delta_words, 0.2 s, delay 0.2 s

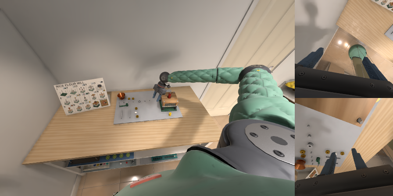R 78 630 625, -31 92 -23, 61 0 -80, 43. L -732 179 148, 0 100 0, 90 0 44, 110. Base. Head -26 45. Camera 811, 0 71 71, 100 0 0

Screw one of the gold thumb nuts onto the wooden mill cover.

R left 93 down 30 away 6 tipaway 8 ccw 22 tipright 7 L left 1 tipaway 0 B500500500
